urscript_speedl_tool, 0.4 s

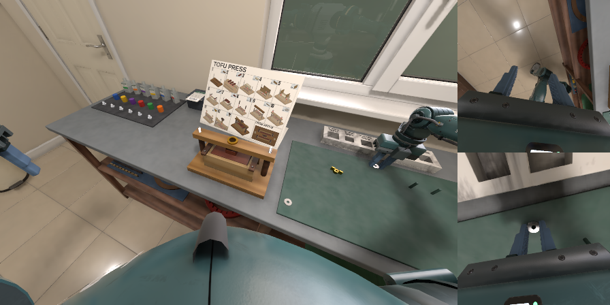R 568 453 371, -1 100 1, 91 1 -41, 21. L -452 260 183, 1 100 -1, 87 0 50, 60. Base. Camera 478, 0 72 69, 100 0 0

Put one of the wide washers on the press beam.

speedl(in_tool([-0.055, -0.163, -0.077, -0.01, -0.02, -0.28]), a=5) # right
rq_move(254) # right
speedl(in_tool([0.000, 0.000, 0.000, 0.00, 0.00, 0.00]), a=5) # left
rq_move(117) # left
set_base([0.000, 0.000, 0.000])
